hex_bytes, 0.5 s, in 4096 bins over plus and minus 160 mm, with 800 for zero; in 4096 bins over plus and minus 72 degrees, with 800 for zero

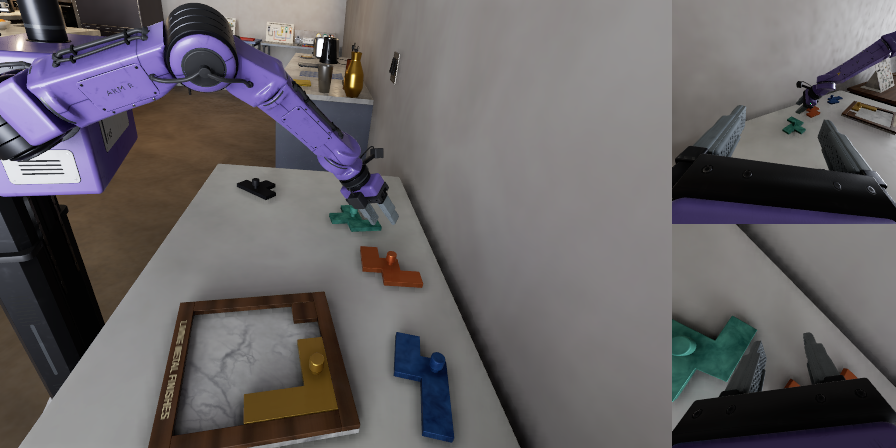R 154 420 749, 60 79 12, 69 -44 -58, 50. L -193 194 1113, 81 7 -59, -59 15 -79, 94. Base. Camera 482, 5 51 86, 100 -9 0

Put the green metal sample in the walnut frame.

92665276C99B7AF6AC788800800800800800800000800800800
